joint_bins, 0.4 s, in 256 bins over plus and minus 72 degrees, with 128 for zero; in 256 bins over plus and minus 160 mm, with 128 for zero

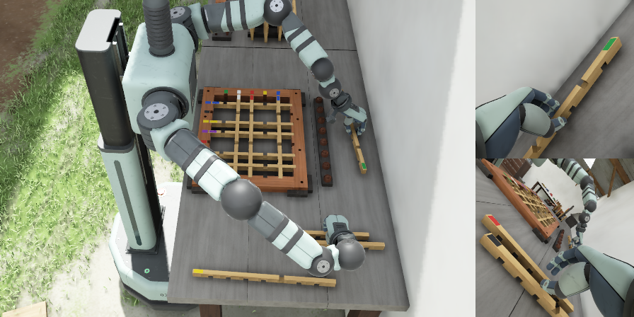R joints 96 49 28 48 -48 -80 -80, 515 -350 55, -1 27 -96, 0 96 27, 17, tips 13 24 104, 20 54 105, 5 55 106, -8 34 55. L joints 104 8 51 74 44 13 -21, 634 63 25, 2 0 -100, -100 1 -2, 6, tips 13 -31 103, 19 -50 104, 3 -49 104, -8 -34 52. Torso joints 636. Base. Camera 292 -1046 1160, -2 65 -76, 100 4 1

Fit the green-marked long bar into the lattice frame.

128 128 128 128 128 128 128 55 128 128 128 128 128 128 128 128 128 128 128 128 143 144 133 151 125 122 111 0 127 132 131 129 126 130 128 126 129 128 128 126 129 128 128 128
